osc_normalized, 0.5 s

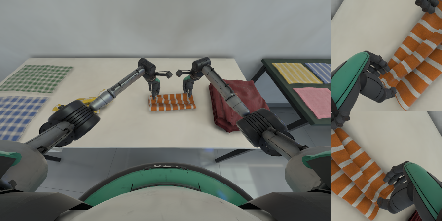R 561 -139 845, -34 -10 -94, 90 26 -35, 40, tips 15 19 124, 21 75 125, 4 74 125, -13 75 122, -27 77 109. L 547 64 844, -35 9 -93, -90 22 36, 40, tips 15 -19 125, 21 -75 125, 4 -75 125, -13 -75 122, -28 -77 109. Base. Head 0 54. Camera 93 0 1370, 54 0 -84, 0 -100 0

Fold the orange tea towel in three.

[0.005, 0.032, -0.185, -0.006, 0.023, 0.020, 0.15, 0.000, 0.000, 0.000, 0.000, 0.000, 0.000, 0.000, 0.000, 0.000, 0.000, 0.000, 0.000, 0.000, 0.000, 0.000, 0.068, -0.017, -0.176, 0.012, 0.025, -0.004, 0.15, 0.000, 0.000, 0.000, 0.000, 0.000, 0.000, 0.000, 0.000, 0.000, 0.000, 0.000, 0.000, 0.000, 0.000, 0.000, 0.000, 0.000, 0.000, 0.000, 0.000]
